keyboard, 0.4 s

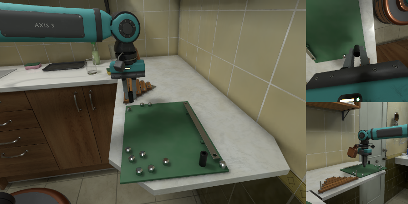R -88 266 531, 0 100 0, -99 0 -12, 16. Camera 1270, -1 49 87, 100 3 0

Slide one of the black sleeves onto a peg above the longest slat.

> a18 r12 w89 x16
